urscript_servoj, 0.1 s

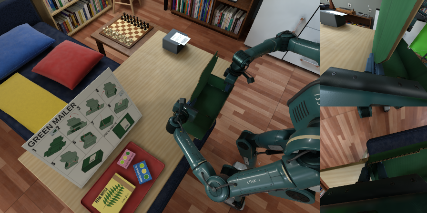R joints 59 38 -72 111 -113 97 -112, 399 -131 852, 0 0 -100, -1 100 0, 20. L joints 38 33 -47 76 -58 60 -86, 504 60 872, 4 -96 -26, -100 -3 -3, 3. Torso joints 383. Base. Camera 322 618 1704, 30 -44 -85, -82 -57 0
servoj([1.0358, 0.6555, -1.2580, 1.9441, -1.9667, 1.6898, -1.9527]) # right
rq_move(209) # right
servoj([0.6595, 0.5779, -0.8123, 1.3340, -1.0113, 1.0537, -1.5064]) # left
rq_move(249) # left
set_torso([0.383])
set_base([0.000, 0.000, 0.0000])

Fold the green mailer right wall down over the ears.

servoj([1.0344, 0.6519, -1.2604, 1.9334, -1.9726, 1.6855, -1.9541]) # right
rq_move(255) # right
servoj([0.6557, 0.5684, -0.8083, 1.3138, -0.9982, 1.0742, -1.5305]) # left
rq_move(254) # left
set_base([0.000, 0.000, 0.0001])
